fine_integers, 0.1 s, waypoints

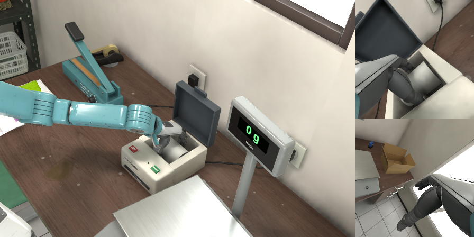R 450 11 427, 0 0 -100, 100 0 0, 96, tips 15 -12 123, 21 106 124, 4 106 125. L 390 665 56, 4 8 -100, -35 -93 -9, 76, tips 15 -2 124, 21 -92 126, 4 -92 125. Camera 771 -192 1016, -30 69 -66, 89 46 8
44990,1144,42748,-22212,-22214,0,9600,1500,-1199,12308,2123,10561,12426,403,10631,12534,39050,66531,5628,-30098,5390,-354,7571,1518,-150,12439,2114,-9219,12557,391,-9225,12529

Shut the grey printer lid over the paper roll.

44991,1125,42762,-22218,-22209,-7,9600,1500,-1198,12308,2123,10560,12426,403,10630,12534,39051,66530,6139,-30119,5397,-243,7627,1519,-165,12435,2109,-9277,12554,396,-9296,12526
